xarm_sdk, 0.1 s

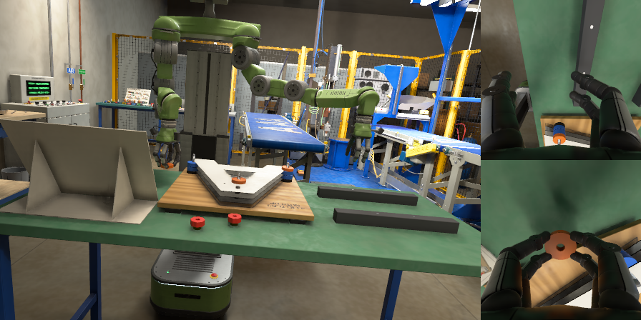R 461 -76 84, 1 0 -100, -91 42 -1, 28, tips 19 -22 146, 18 21 145, -18 23 145, -18 -23 145. L 376 713 161, 1 0 -100, 100 0 1, 91, tips 19 23 146, 18 -84 143, -18 -84 142, -18 23 146. Base. Camera 1713 230 402, -98 -1 -21, -3 100 8
right.set_servo_cartesian([461.1, -76.3, 84.2, -179.6, 0.0, -114.9])
right.set_gripper_position(188)
right.move_thumb(19.0, -22.5, 145.5)
right.move_index(18.4, 21.4, 145.2)
right.move_middle(-18.4, 22.6, 145.2)
right.move_ring(-18.4, -23.1, 145.2)
left.set_servo_cartesian([376.4, 713.0, 161.0, 179.7, 0.2, 90.0])
left.set_gripper_position(610)
left.move_thumb(18.9, 22.7, 146.4)
left.move_index(18.4, -83.8, 142.6)
left.move_middle(-18.4, -83.6, 142.2)
left.move_ring(-18.4, 23.2, 146.2)
base.move(0.0, 0.0, 0.0)

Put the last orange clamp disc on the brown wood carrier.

right.set_servo_cartesian([436.0, -45.9, 119.7, -180.0, 0.1, -114.9])
right.set_gripper_position(87)
right.move_thumb(18.2, -12.1, 142.2)
right.move_index(18.4, 6.8, 140.0)
right.move_middle(-18.4, 7.6, 140.2)
right.move_ring(-18.4, -8.3, 140.6)
left.set_servo_cartesian([376.2, 713.3, 160.9, 179.7, 0.3, 90.0])
left.set_gripper_position(611)
left.move_thumb(18.9, 22.8, 146.4)
left.move_index(18.4, -83.4, 143.0)
left.move_middle(-18.4, -84.1, 142.5)
left.move_ring(-18.4, 23.5, 146.0)
base.move(-0.1, -0.2, 0.0)
